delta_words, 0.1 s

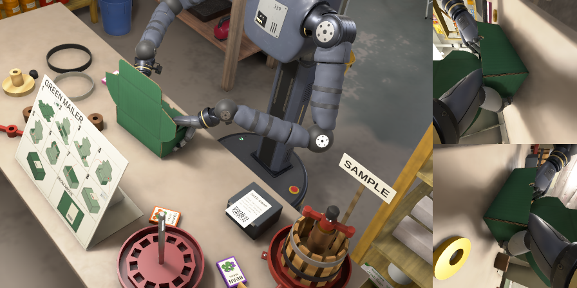R -187 1113 1177, -58 64 -50, 67 3 -74, 4, tips 15 36 123, 19 54 125, 4 55 125, -13 56 122, -27 56 109. L -38 1116 1032, -46 70 -55, 77 1 -63, 5, tips 17 -33 124, 20 -53 124, 4 -55 125, -12 -55 122, -27 -55 110. Base. Camera 1140, 7 73 68, 100 -10 0

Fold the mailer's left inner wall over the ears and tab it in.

R down 8 near 2 tipnear 2 ccw 1 tipleft 1 close 4t503527488i500486494m500492496r501497499l501499499 L left 1 down 26 near 9 tipnear 3 ccw 1 tipleft 1 close 5t499489497i500504498m500502499r500502499l500502499
